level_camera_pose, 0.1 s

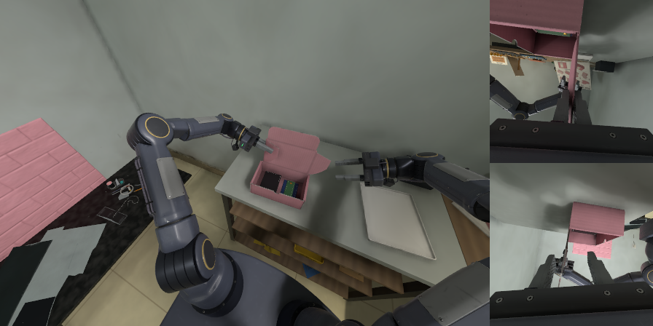R 349 470 384, -82 47 33, -25 21 -94, 50. L 106 464 492, 87 27 -41, 41 4 91, 7. Base. Camera 619, 0 75 67, 100 0 0
R587617346418547533475521406050 L527616373587527459541504591007 B500500500

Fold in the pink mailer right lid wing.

R590616351412531535464504407050 L527616373587526459541504591005
